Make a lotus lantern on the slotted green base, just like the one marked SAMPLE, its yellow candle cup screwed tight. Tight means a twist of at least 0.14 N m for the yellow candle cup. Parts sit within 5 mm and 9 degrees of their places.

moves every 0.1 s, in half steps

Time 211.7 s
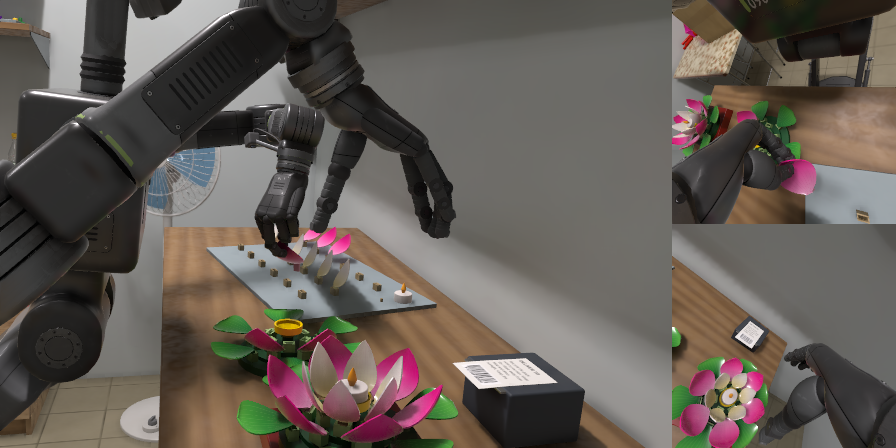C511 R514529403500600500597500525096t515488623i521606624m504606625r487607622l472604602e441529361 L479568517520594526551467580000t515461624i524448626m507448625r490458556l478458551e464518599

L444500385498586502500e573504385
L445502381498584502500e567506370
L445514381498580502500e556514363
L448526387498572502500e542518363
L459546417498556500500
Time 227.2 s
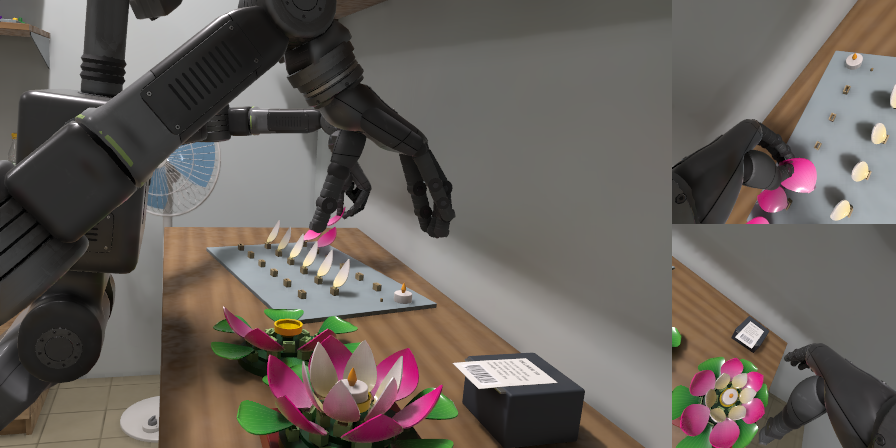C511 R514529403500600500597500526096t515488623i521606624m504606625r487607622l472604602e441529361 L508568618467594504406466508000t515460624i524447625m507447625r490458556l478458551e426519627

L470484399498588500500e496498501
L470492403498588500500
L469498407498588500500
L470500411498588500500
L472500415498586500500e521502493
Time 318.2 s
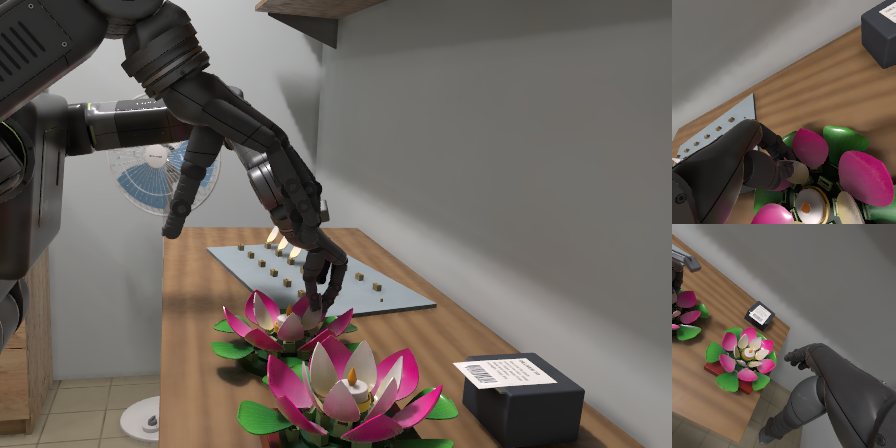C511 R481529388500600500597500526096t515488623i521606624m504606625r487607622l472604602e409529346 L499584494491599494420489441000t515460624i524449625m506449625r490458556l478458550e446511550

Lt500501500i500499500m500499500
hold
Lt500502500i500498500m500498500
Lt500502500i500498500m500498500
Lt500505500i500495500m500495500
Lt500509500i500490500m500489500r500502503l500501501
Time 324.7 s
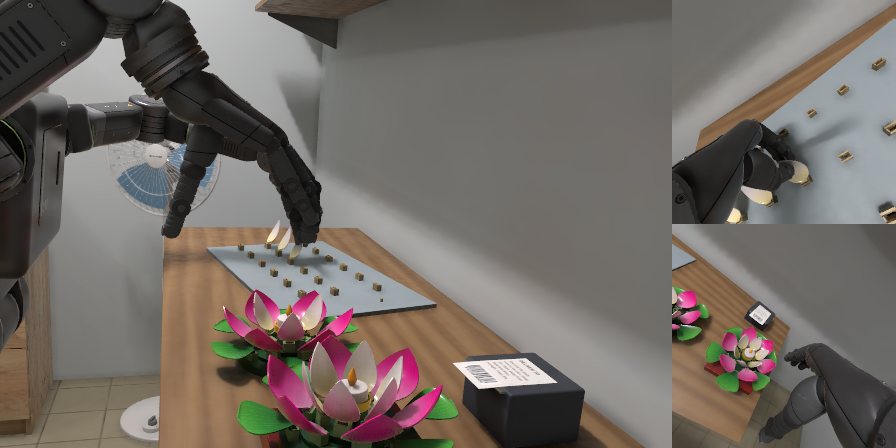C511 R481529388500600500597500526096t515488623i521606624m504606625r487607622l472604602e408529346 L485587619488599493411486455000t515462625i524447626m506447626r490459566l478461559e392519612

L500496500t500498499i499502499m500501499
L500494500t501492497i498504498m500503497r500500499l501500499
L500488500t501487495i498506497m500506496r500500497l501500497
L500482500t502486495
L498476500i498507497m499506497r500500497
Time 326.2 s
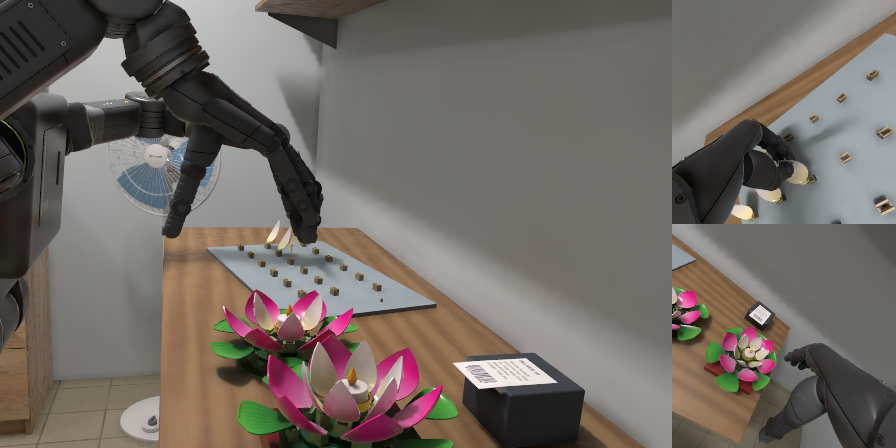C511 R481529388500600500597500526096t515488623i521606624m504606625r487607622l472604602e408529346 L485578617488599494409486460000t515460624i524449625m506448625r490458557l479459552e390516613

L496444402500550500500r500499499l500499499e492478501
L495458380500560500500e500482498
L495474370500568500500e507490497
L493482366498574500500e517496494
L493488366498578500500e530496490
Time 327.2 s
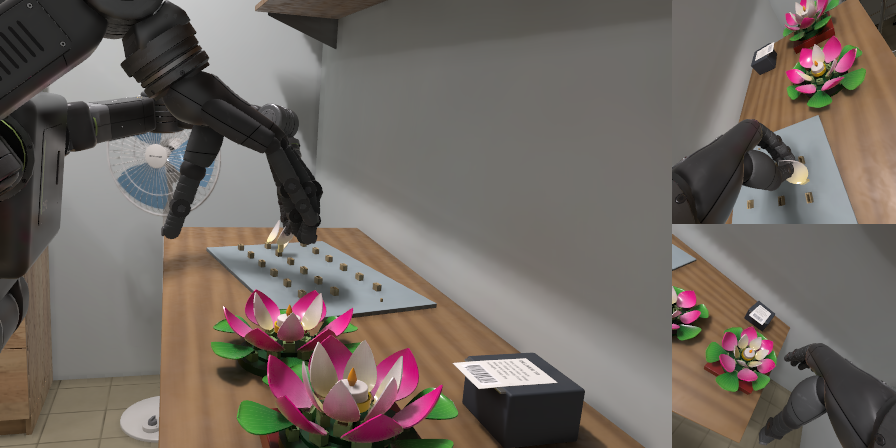C511 R481529388500600500597500526096t515488623i521606624m504606625r487607622l472604602e408529346 L481566554491599510438487577000t515460624i524449625m506448625r490457556l478458551e405513606

L492492374498584502500
L492492374498586502500
L492490374498584502500
L491490369498584502500e594506411
L491492369498582502500e587500399
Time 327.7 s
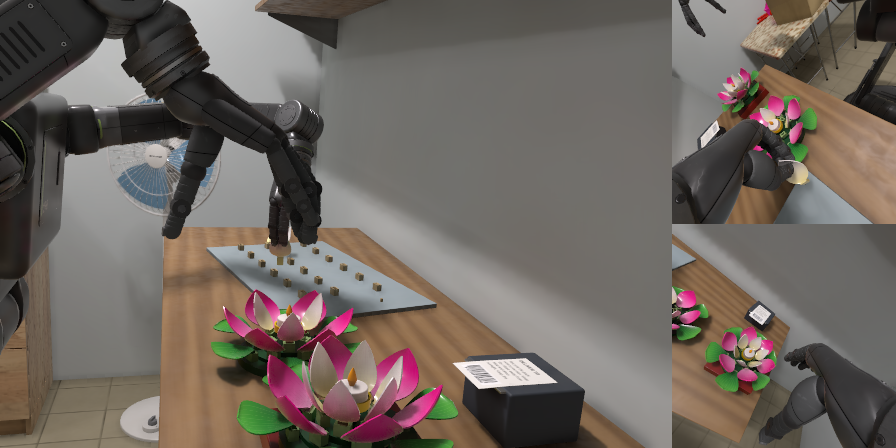C511 R482529388500600500597500526096t515488623i521606624m504606625r487607622l472604602e408529346 L479564520498599513508488599000t515460624i524449625m506448625r490457556l478458551e427515589

L491492367498580502500e581500386
L491496369498574500500t501487495i499506498m500505498e575506375
L491502367498570500500e566508362
L491520379500562500500e552516364
L491546396500556500500e536528374
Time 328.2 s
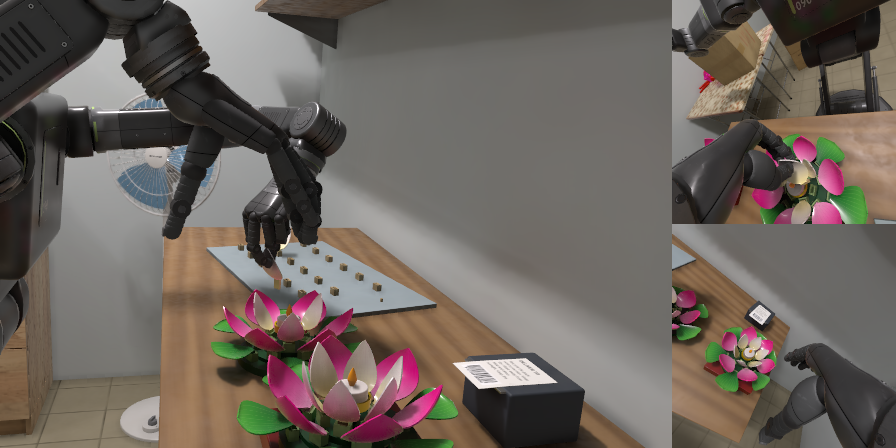C511 R482529388500600500597500526096t515488623i521606624m504606625r487607622l472604602e409529346 L477565486505599510567489573000t515460624i524448625m506448625r490457556l478458551e445517555

L492560430498540500500e524536406
L495558467498520500500e509534453
L499544496e504524484
L499530504
L499516504
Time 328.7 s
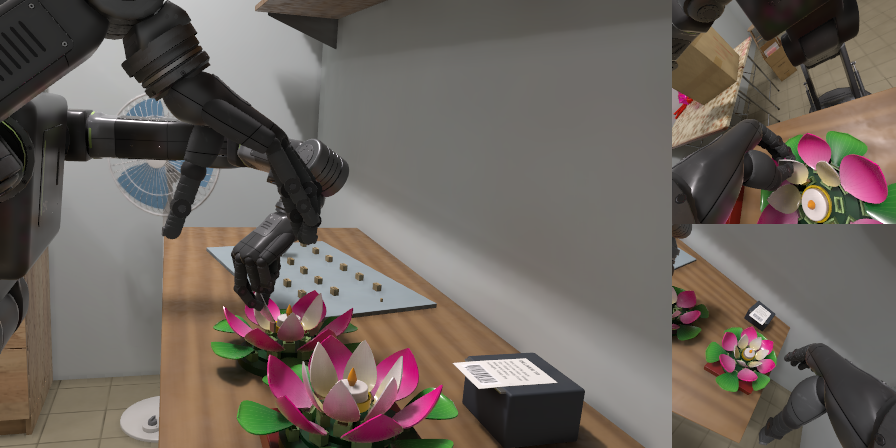C511 R481529388500600500597500526096t515488623i521606624m504606625r487607622l472604602e409529346 L476578476506599509580490559000t515460624i524448625m506448625r490457556l478458551e448524544

hold
hold
L498498502
L498498502
hold
hold
L498498502
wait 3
L498498502
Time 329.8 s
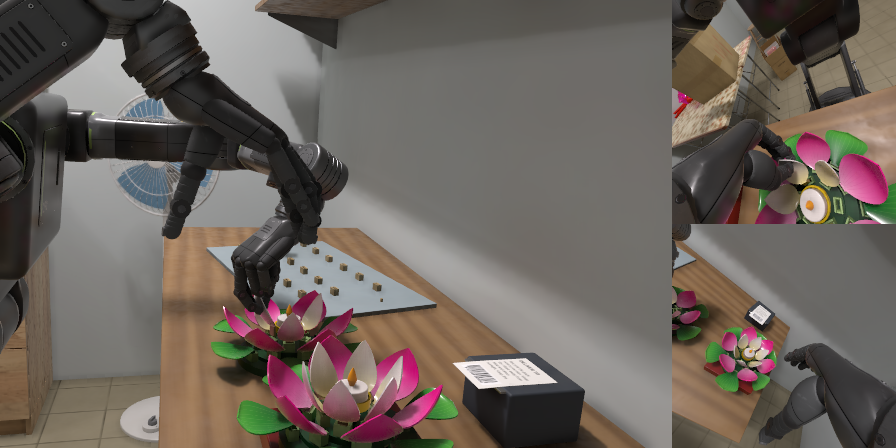C511 R481529388500600500597500526096t515488623i521606624m504606625r487607622l472604602e409529346 L476579476507599509580490560000t515460624i524448625m506448625r490457556l478458551e448524544

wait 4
L498498502498500502500
L498498502495500503500
L498500502
L498504502
L498508502
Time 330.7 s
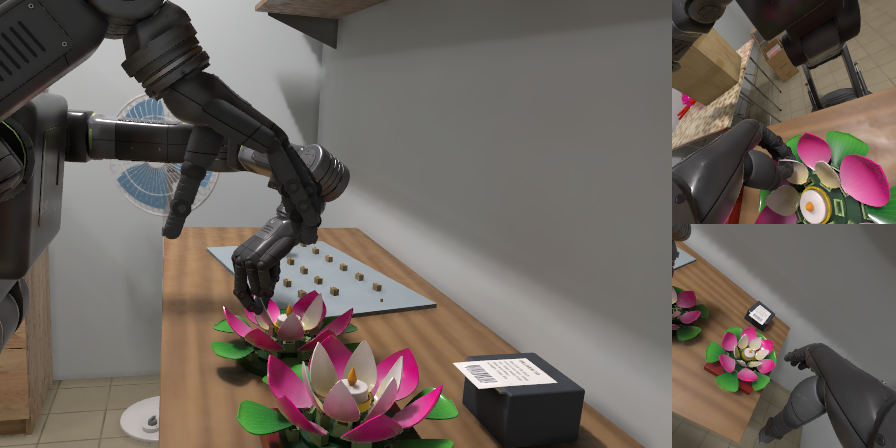C511 R481529388500600500597500526096t515488623i521606624m504606625r487607622l472604602e409529346 L476579476505600507580492560000t515460624i524448625m506448625r490457556l478458551e448525544

L498510502
L498510502
L498510502
L500508502
L500506502t502488496m499507497
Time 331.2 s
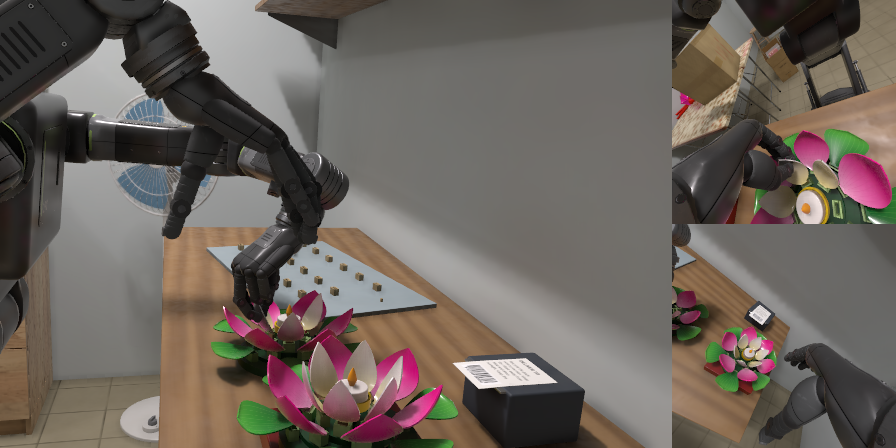C511 R481529388500600500597500526096t515488623i521606624m504606625r487607622l472604602e409529346 L476582476505600507580492560000t515460624i524448625m506448625r490457556l478458551e448527544

L500506502
L500506502
hold
L498500502
hold
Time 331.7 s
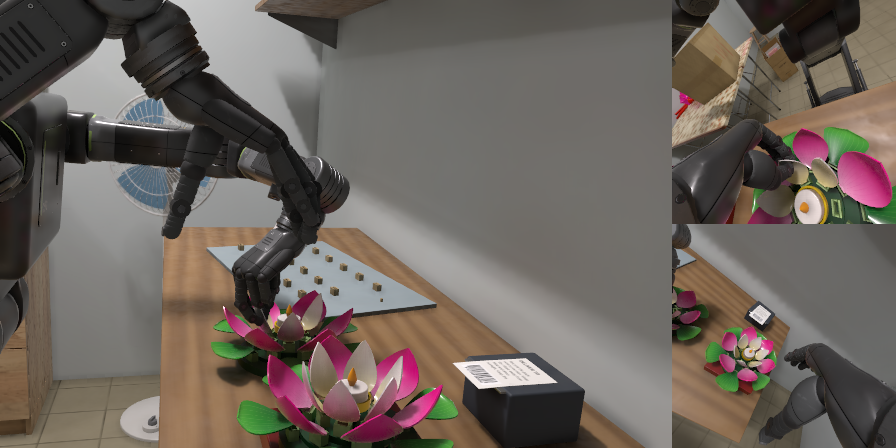C511 R481529388500600500597500526096t515488623i521606624m504606625r487607622l472604602e409529346 L476584476505600507580492560000t515460624i524449625m506449625r490457556l478458551e448528544

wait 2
Lt501493498i499504499m500503499
Lt500499500i500501500m500501500
Lt500501500i500499500m500499500
Lt500501500i500498500m500498500
Lt500502500i500497500m500498500
Lt500503500i500497500m500497500
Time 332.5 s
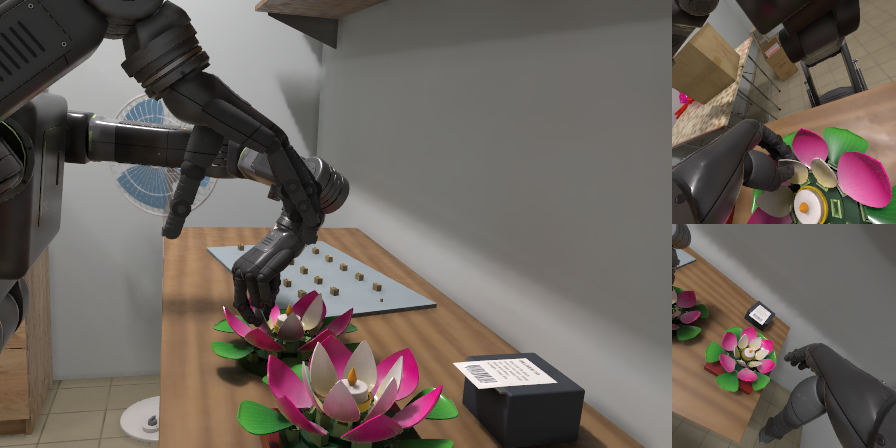C511 R481529388500600500597500526096t515488623i521606624m504606625r487607622l472604602e409529346 L476584477505600507580492560001t515462624i525446626m506446626r490457556l478458551e448528544

Lt500508500i500491500m500491500r500502502l500501502
Lt500508500i499490500m500490500r500502506l500501503
Lr500500505l501503504
Lr500500503l501501505
Lr500500502
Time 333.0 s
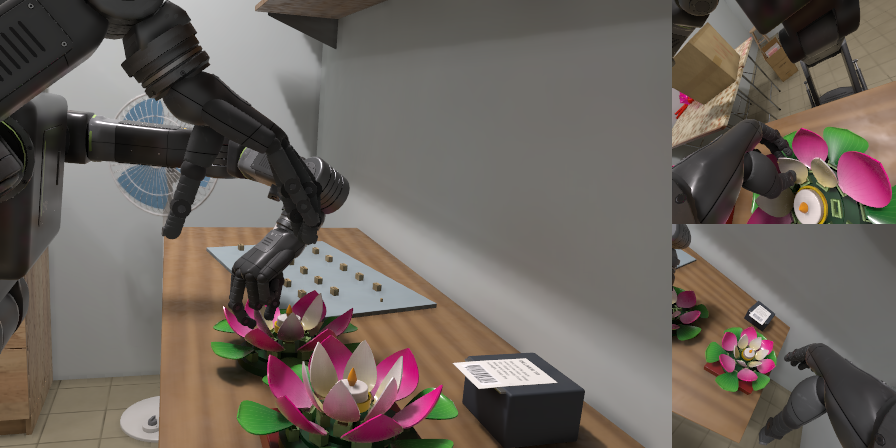C511 R481529388500600500597500526096t515488623i521606624m504606625r487607622l472604602e409529346 L476584477505600507580492560020t515471624i524436626m506436626r490459561l479461556e448528544

Lr500500502l500500503
L498492502r500500502
L496484501r500500502l500500502
L496470499r500500502
L494454499r500500502
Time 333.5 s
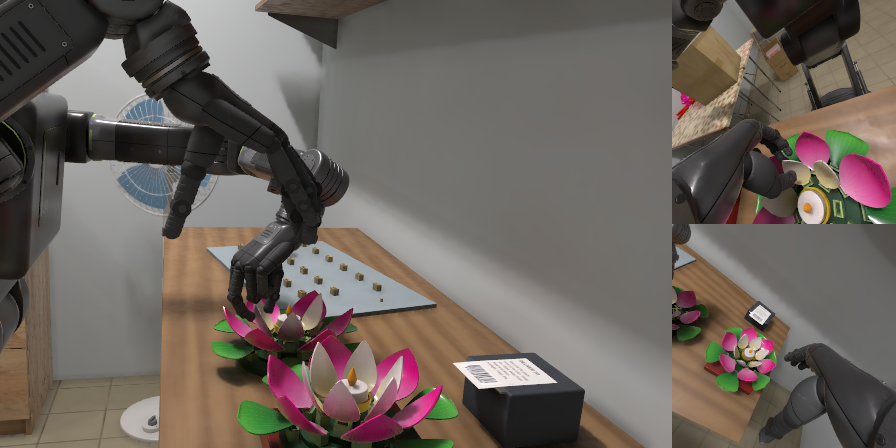C511 R481529388500600500597500526096t515488623i521606624m504606625r487607622l472604602e409529346 L476580476505600507580492560020t515471624i524435626m506436626r490459565l478461559e448527544

L494438515500490500500e497462520
L493424549500474500500r500501501e487452565
L493426588500458498500e473456605
L495448619500446498500e457472629
L499474633500440500500e443484631
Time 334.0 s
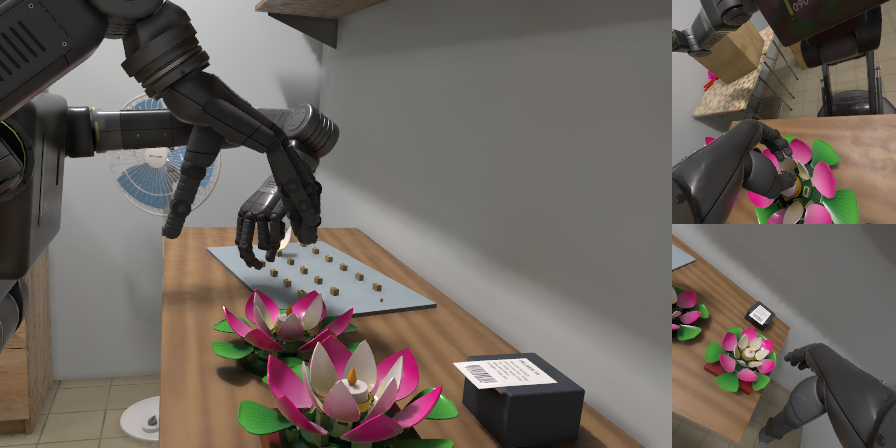C511 R481529388500600500597500526096t515488623i521606624m504606625r487607622l472604602e409529346 L475564496504600509556491582020t515471624i524435626m506436626r490460566l478461560e442517565

L500490637500436500500e426492631
L500494637500432500500e416492621
L500498637502428500500e410496608
L500498637502426500500e403494595
L500498637502424498500e399490582
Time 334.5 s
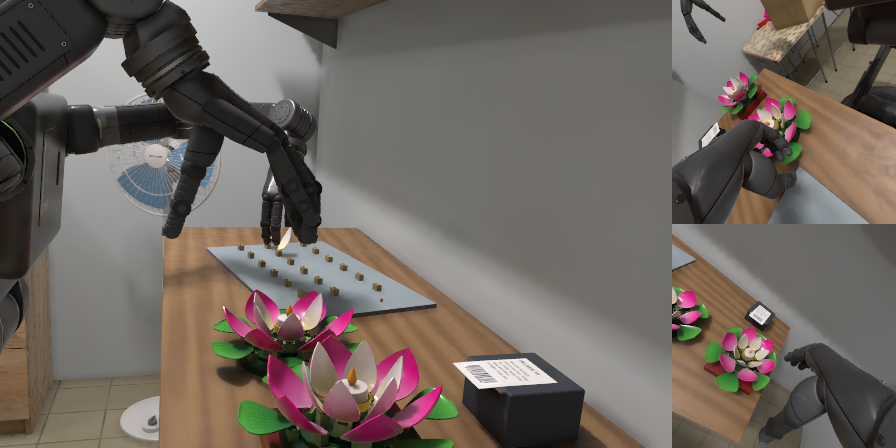C511 R481529388500600500597500526096t515488623i521606624m504606625r487607622l472604602e408529346 L476564532498599510495490599020t515471624i524435626m506436626r490460566l478461560e420515596

L500498637502422498500
L500498639502420500500
L500500641502418500500
L502498640502418500500e416494536
L500498639502420500500
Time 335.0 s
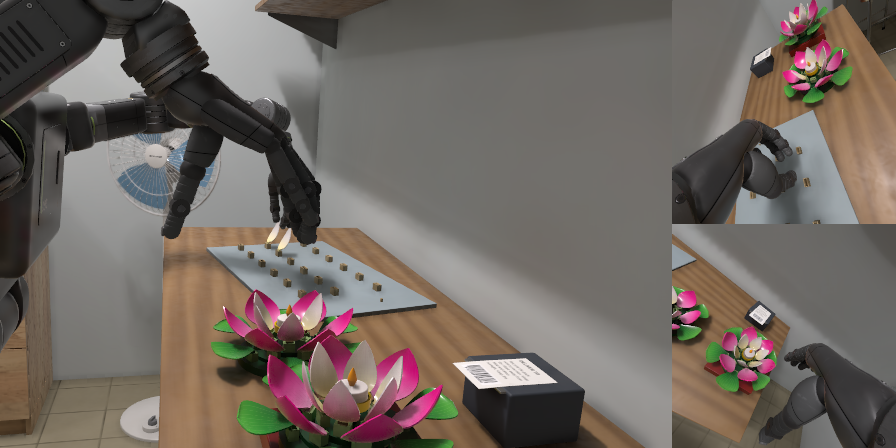C511 R481529388500600500597500526096t515488623i521606624m504606625r487607622l472604602e408529346 L476564568491599507430489571020t515471624i524435626m506436626r490460566l478461560e396515610

L502498640502420500500
L502498640502420500500
L502500642502422502500e458498510
L500500641502426502500e471496506
L500500639502430502500e483496504
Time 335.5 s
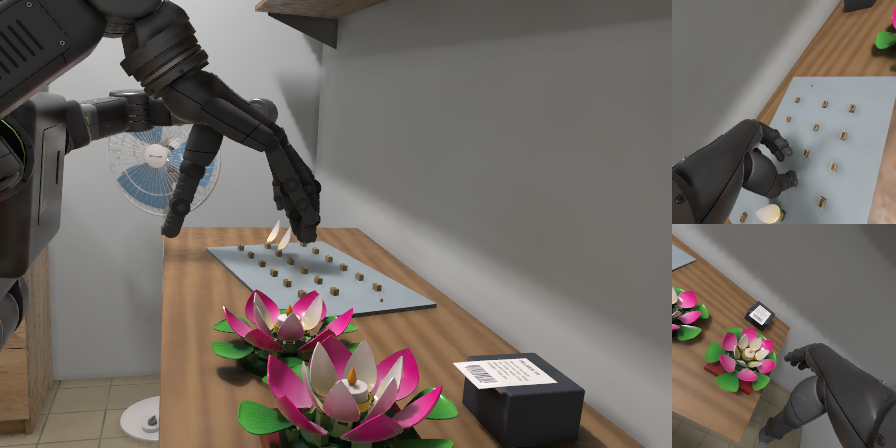C511 R481529388500600500597500526096t515488623i521606624m504606625r487607622l472604602e408529346 L477564604487599500401487509020t515471624i524435626m506436626r490460566l478461560e382515614

L500506639502434502500
L502512640502436502500
L499528629502442502500
L497546605502452502500
L495554574502466500500
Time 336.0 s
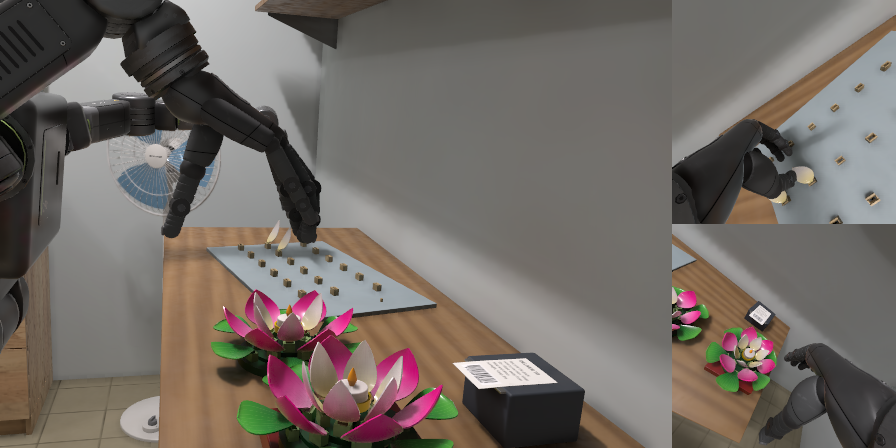C511 R481529388500600500597500526096t515488623i521606624m504606625r487607622l472604602e408529346 L477571635487599493410486460020t515471624i524435626m506436626r490460566l478461560e383517614

L497544536504482501500
L499526508502494500500e504502501
L501510496e502498500
Re500498502 Le500498500
hold
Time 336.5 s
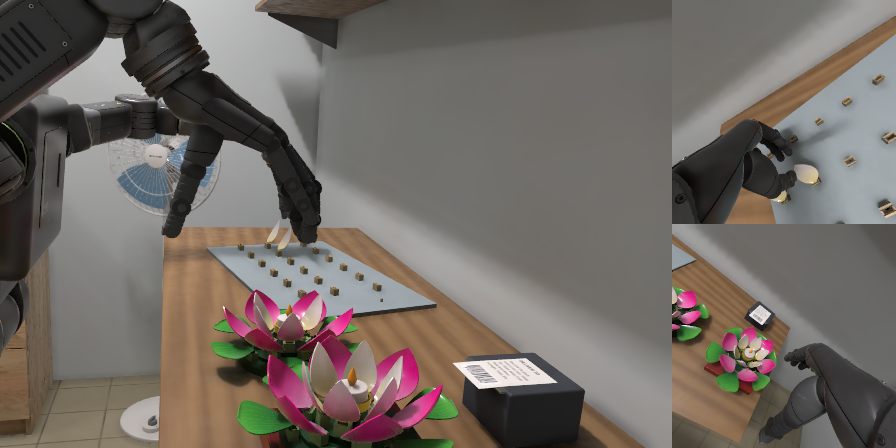C511 R481529388500600500597500526096t515488623i521606624m504606625r487607622l472604602e409529346 L476575638488599494412486455020t515471624i524435626m506436626r490460566l478461560e384518614

hold
L498520500
L498534498502498500500
L498542498
L498538498
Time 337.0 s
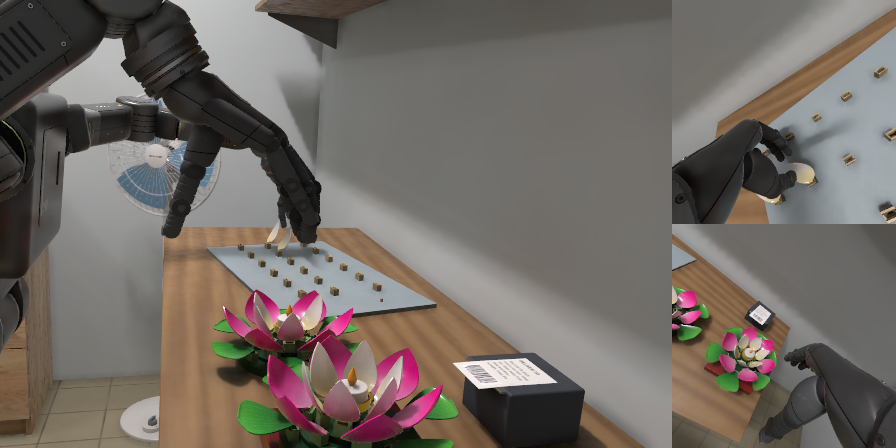C511 R481529388500600500597500526096t515488623i521606624m504606625r487607622l472604602e408529346 L476583637487599494412486454020t515471624i524435626m506436626r490460566l478461560e384520614

L496534497
L496526497
L496518499
L498510500
hold
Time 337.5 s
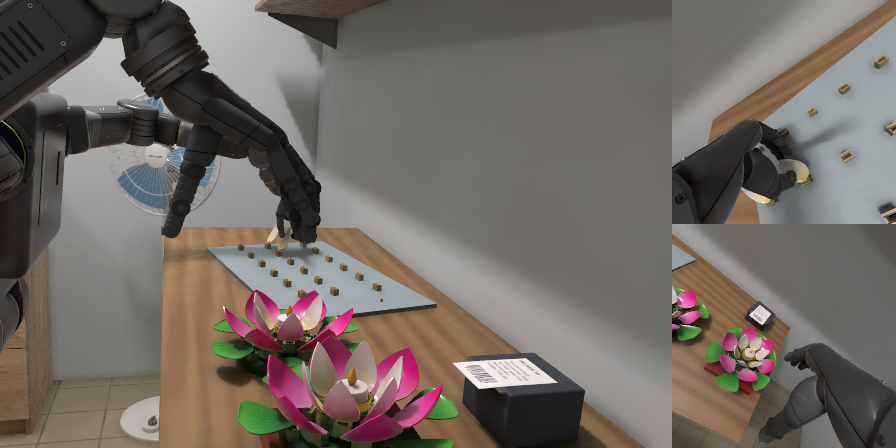C511 R481529388500600500597500526096t515488623i521606624m504606625r487607622l472604602e408529346 L475588637488599494412486455020t515471624i524435626m506436626r490460566l478461560e384522614

hold
Lt500497500i500504500m500504500
Lt500495500i500506500m500506500
Lt500495500i500507500
Lt500495500i500507499m500506499
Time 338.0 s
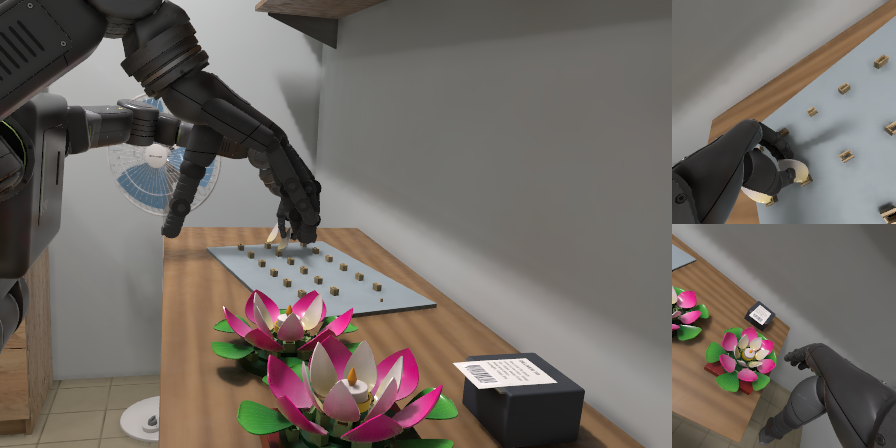C511 R481529388500600500597500526096t515488623i521606624m504606625r487607622l472604602e408529346 L475588637488599494412486455010t515466624i524442626m506441626r490460566l478461560e384522614

Lt500496500i500507499m500506499
Lt500496500i500506500m500505500
Lt500495500i500505500m500504500
Lt500495500i500503500m500504500
L500498500t500498500m500501500
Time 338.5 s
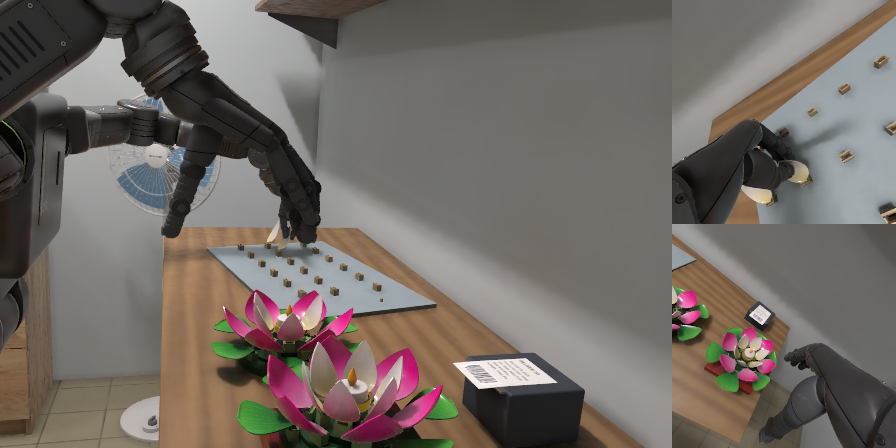C511 R481529388500600500597500526096t515488623i521606624m504606625r487607622l472604602e408529346 L476588637488599494412486455000t515462625i524448626m506448626r490460566l478461560e384522614

L500496500t501495498i499504499m500502499r500500499l501500499
L500492500t501489495i498507497m500504497r500500497l501500497
L500486500t502485494i498508497m500506496
L500482500r500500497
L500476500m499506497r500500497l500500498
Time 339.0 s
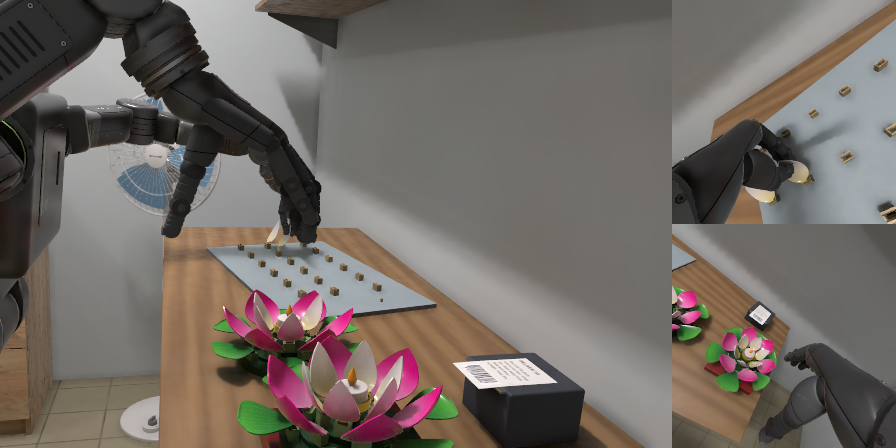C511 R481529388500600500597500526096t515488623i521606624m504606625r487607622l472604602e408529346 L476585637488599494412486454000t515460624i524450626m507448625r490460563l479461557e384521614

L500474500t501486495l501500498
L500482500r500500497l501499498
Lr500500497l500499498
hold
Li497507497r500499498l500500498
hold
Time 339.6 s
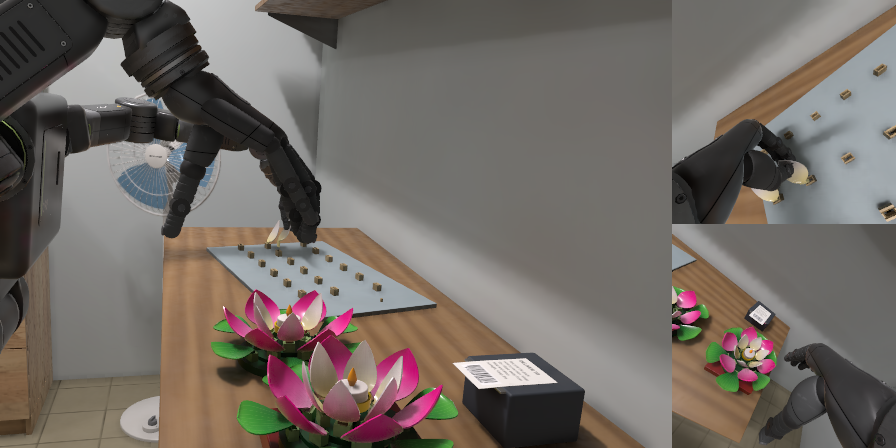C511 R481529388500600500597500526096t515488623i521606624m504606625r487607622l472604602e408529346 L476582637488599494412486454000t515460624i524450625m506448625r490460558l479460553e384520615

Lr500499498l500499498
hold
L500500498
Lr499498499
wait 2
L500484498
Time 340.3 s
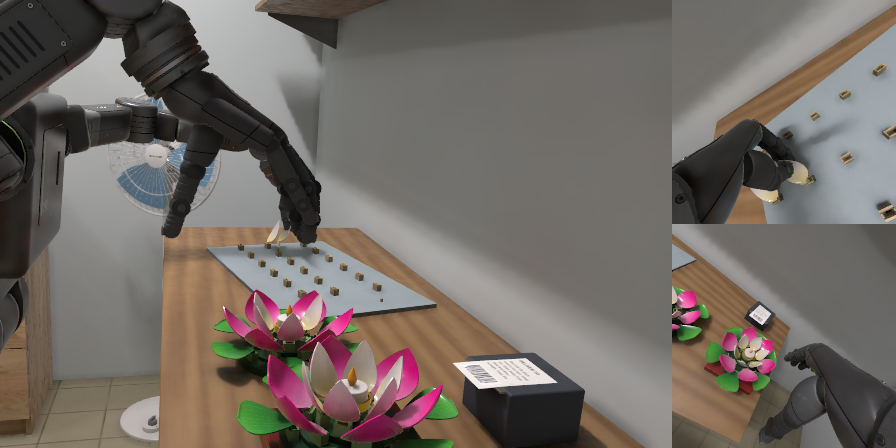C511 R481529388500600500597500526096t515488623i521606624m504606625r487607622l472604602e408529346 L476583637488599494412486455000t515460624i523449625m506448625r490457556l478459551e384520615

L501466490500502500500
L508446459500506500500e496476499
L513438425500510500500
L520446392500514500500
L520464378498516500500
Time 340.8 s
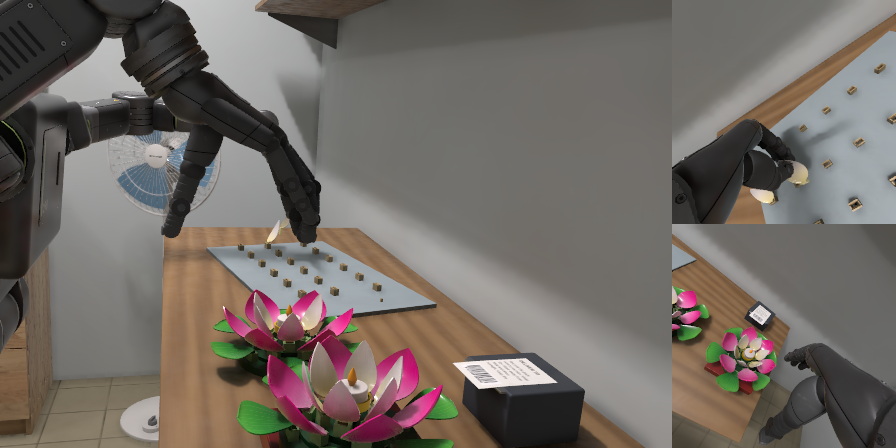C511 R481529388500600500597500526096t515488623i521606624m504606625r487607622l472604602e409529346 L478571623488599495409487460000t515460624i523449625m506448625r490457556l478459551e383516614

L523478372498516500500e525484494
L523486370500518500500e532480490
L523490368500520500500e540482488
L523490370498520500500e547486485
L523490368498520500500e554484479
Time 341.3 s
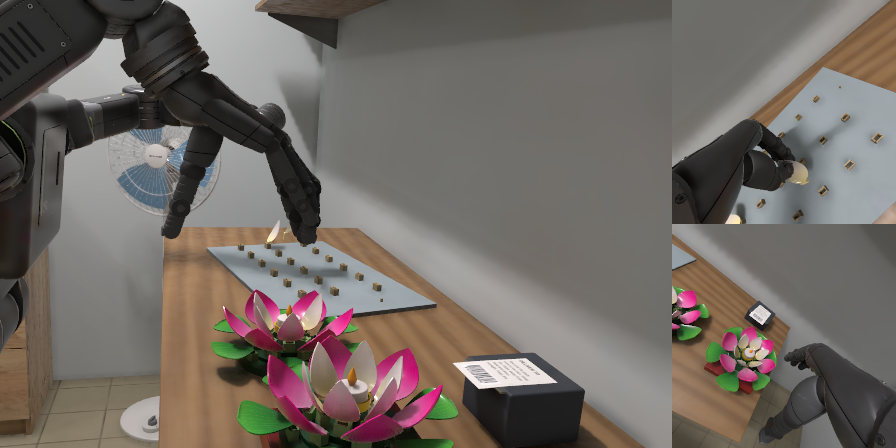C511 R481529388500600500597500526096t515488623i521606624m504606625r487607622l472604602e409529346 L484567589487599497404487476000t515460624i523449625m506448625r490457556l478459551e392512611

L523488370498520500500e558482476
L523490370498522500500e565484471
L521490368498522500500e568484463
L521492368498522500500e571484458
L523490368498522498500e574484450
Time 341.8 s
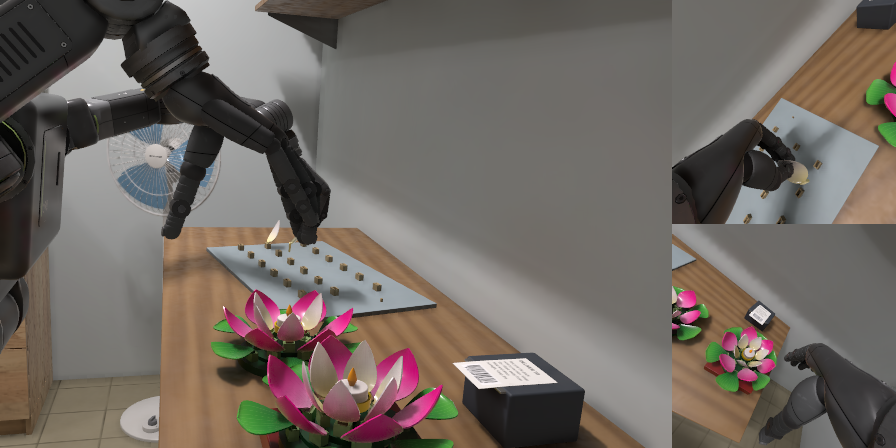C511 R481529388500600500597500526096t515488623i521606624m504606625r487607622l472604602e409529346 L489565554487599499401487495000t515460624i523449625m506448625r490457556l478459551e409507603

L523490368498522498500e575486444
L521490370500520498500e574486438
L521490372498520500500e571488431
L521490370498520500500e570490421
L521490372498520498500e564492418
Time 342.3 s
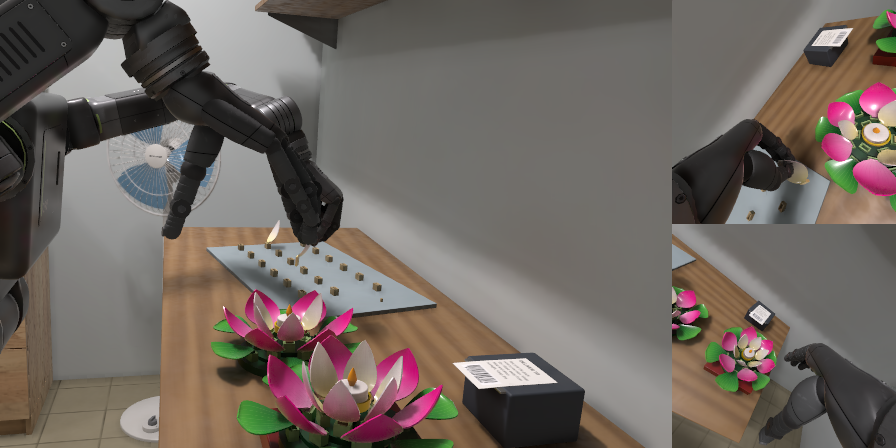C511 R481529388500600500597500526096t515488623i521606624m504606625r487607622l472604602e409529346 L495563520488599501402488514000t515460624i523450625m506448625r490457556l478459551e428504585

L521492370498518498500
L521498372498516498500
L520510374498516498500
L518536387498514498500e546522408
L513560411500512498500e536532422
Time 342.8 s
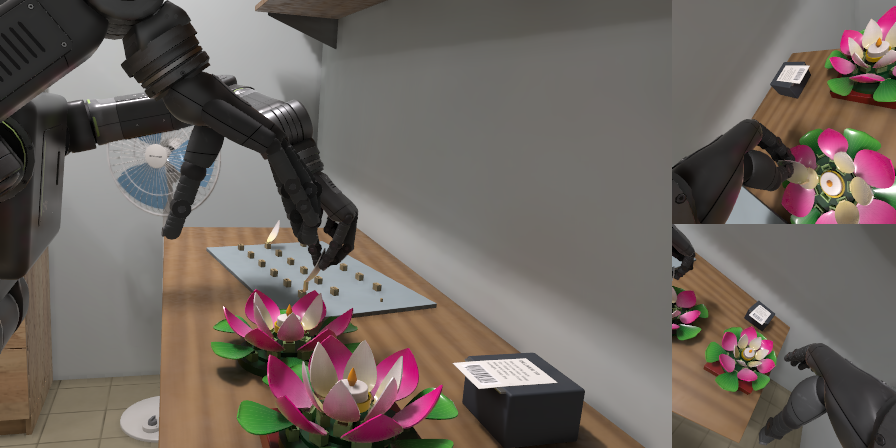C511 R481529388500600500597500526096t515488623i521606624m504606625r487607622l472604602e409529346 L500565486489599502405489528000t515460624i523450625m506448625r490457556l478459551e442506561

L507564451e523534451
L500556484e511530481
L499536504498500500500
L497522504m500505498
L499510504
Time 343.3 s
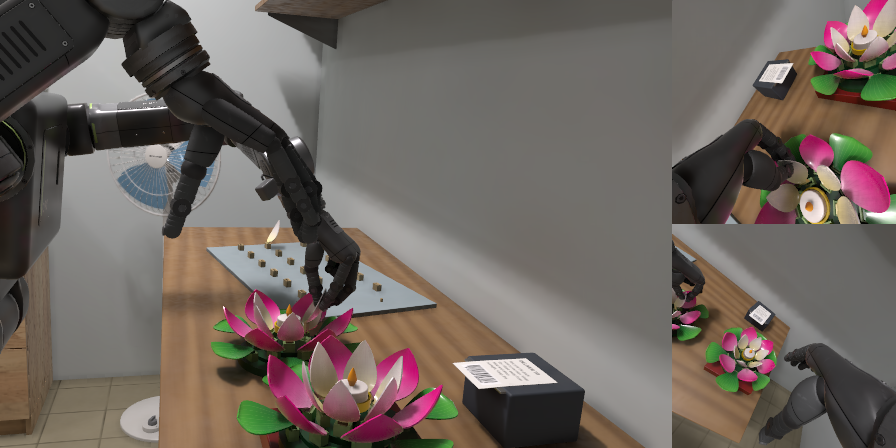C511 R481529388500600500597500526096t515488623i521606624m504606625r487607622l472604602e409529346 L501578480489599502406489531000t515460624i523450625m506448625r490457556l478459551e445513555

L498502502500500498500
hold
hold
hold
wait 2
L498496502
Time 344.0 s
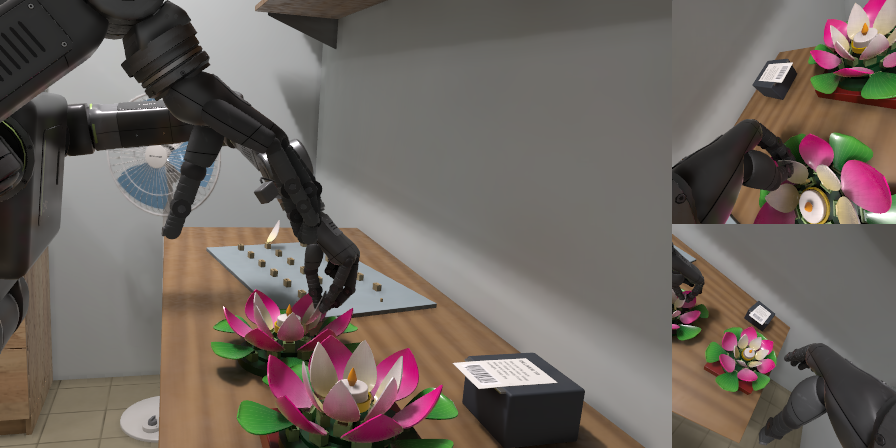C511 R481529388500600500597500526096t515488623i521606624m504606625r487607622l472604602e409529346 L501578480489599502406489531000t515460624i523450625m506448625r490457556l478459551e445513555

L497496504
hold
hold
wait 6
L498500500500500498500
L496504499503500494500
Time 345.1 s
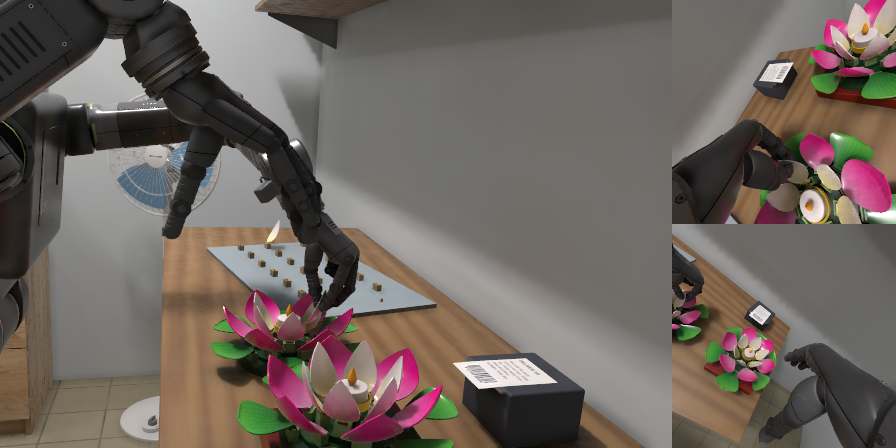C511 R481529388500600500597500526096t515488623i521606624m504606625r487607622l472604602e409529346 L501578480490599503406490531000t515460624i523450625m506448625r490457556l478459551e445513555

L496506499503500494500
L498506500503500496500
L498506500
L498508502
L498510502
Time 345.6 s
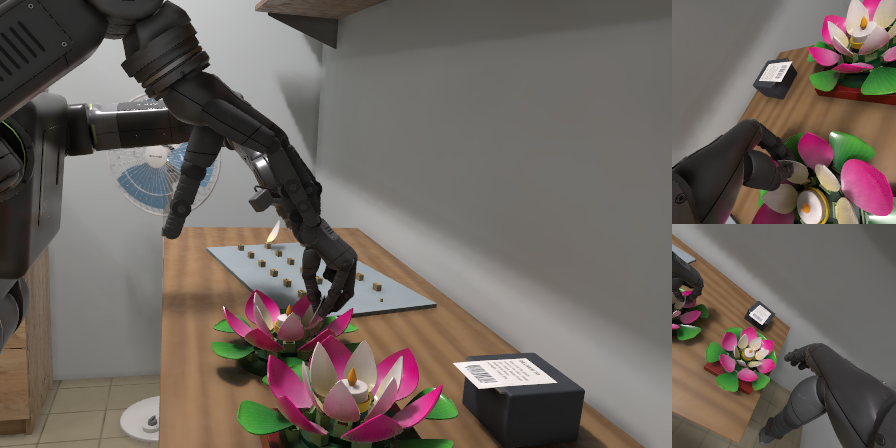C511 R481529388500600500597500526096t515488623i521606624m504606625r487607622l472604602e409529346 L501580479493600505405492531000t515460624i523450625m506448625r490457556l478459551e445513555

L498512502
L498510502
L497508504
L497506504
L498506502
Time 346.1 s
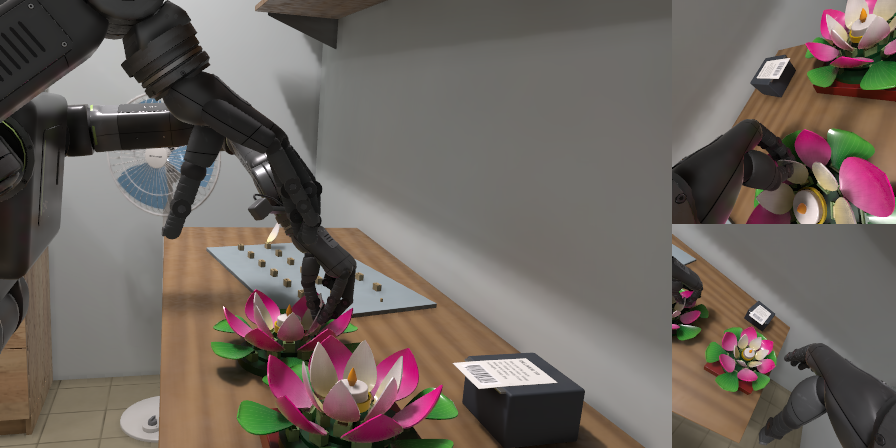C511 R481529388500600500597500526096t515488623i521606624m504606625r487607622l472604602e409529346 L501583480493600505405492531000t515460624i523450625m506448625r490457556l478459551e445515555

L498504502
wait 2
Lt501490497i499506498
Lt500496499i500502499m500502499
L498498502t500501500i500499500m500499500
Lt500501500
Lt500502500i500498500m500498500
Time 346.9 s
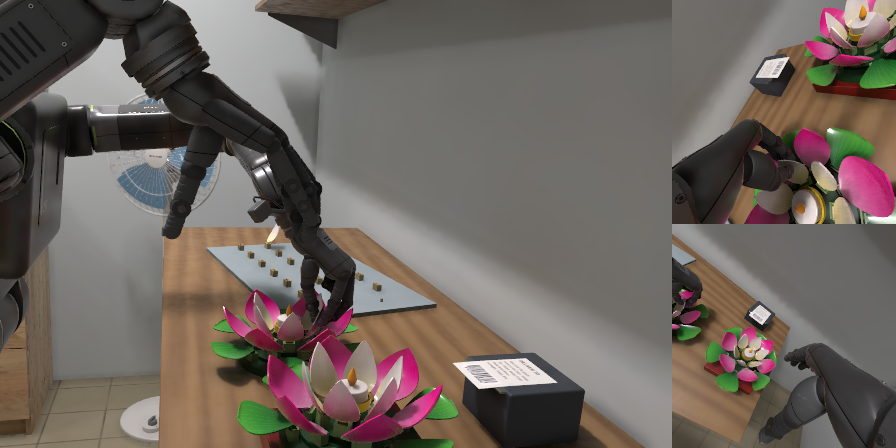C511 R481529388500600500597500526096t515488623i521606624m504606625r487607622l472604602e409529346 L501584480493600505405492531000t514462624i524448626m506447625r490457556l478459551e445516555

Lt500502500i500498500m500497500
Lt500505500i499494500m500494500r500500501l500500501
Lt500509500i500489500m500490500r500500503
Lt501506500i500490500r500501503l501502505
Lr500502507l500501503
